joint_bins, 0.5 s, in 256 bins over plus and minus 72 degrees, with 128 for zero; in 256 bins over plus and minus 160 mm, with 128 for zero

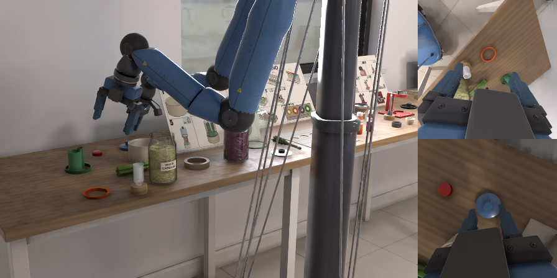R joints 34 19 70 6 -64 -14, 558 -518 86, 40 -16 -90, -37 -93 0, 45. L joints -20 10 116 1 -106 92, 509 56 255, 32 -13 -94, 89 -28 35, 94. Torso joints 815. Base. Camera 232 1426 597, 1 -96 -27, -100 -1 0

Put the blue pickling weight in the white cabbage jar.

128 130 120 130 134 127 121 128 128 128 128 128 128 255 128 128 128 128
